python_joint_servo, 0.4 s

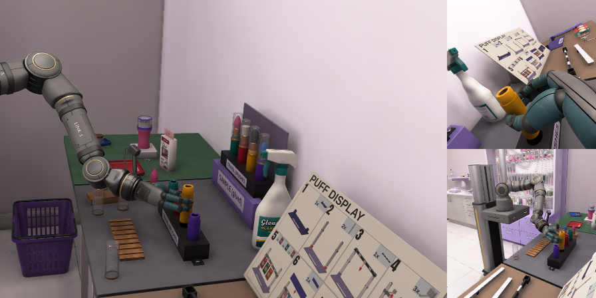R joints -28 78 -53 104 28 -40 124, 602 -222 104, 97 2 -26, 2 -100 0, 23, tips 12 21 104, 18 57 105, 4 58 105. Torso joints 519. Base. Camera 254 -1316 623, 35 88 -32, 94 -34 9
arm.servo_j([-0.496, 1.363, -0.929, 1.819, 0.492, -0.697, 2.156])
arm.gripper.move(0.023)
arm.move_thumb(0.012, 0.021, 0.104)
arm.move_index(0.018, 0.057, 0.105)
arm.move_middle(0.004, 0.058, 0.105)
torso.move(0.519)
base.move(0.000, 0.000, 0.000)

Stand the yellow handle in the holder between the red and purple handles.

arm.servo_j([-0.491, 1.391, -0.919, 1.805, 0.541, -0.731, 2.155])
arm.gripper.move(0.009)
arm.move_thumb(0.014, 0.032, 0.101)
arm.move_index(0.017, 0.050, 0.103)
arm.move_middle(0.004, 0.054, 0.104)
